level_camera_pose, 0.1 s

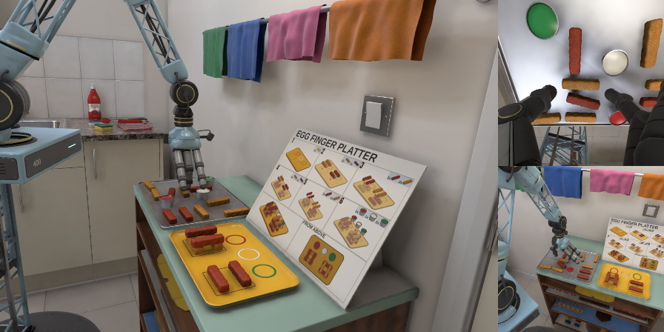R -198 358 1096, 1 100 -1, 40 -1 -92, 83, tips 0 -54 176, 30 125 157, 0 52 178, -30 125 157. Camera 1277, 1 27 96, 100 -5 0
R451589524501600499540499408083t500500500i500500500m500500500r500500500

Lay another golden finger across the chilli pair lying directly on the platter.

R451590524501600499540499408083
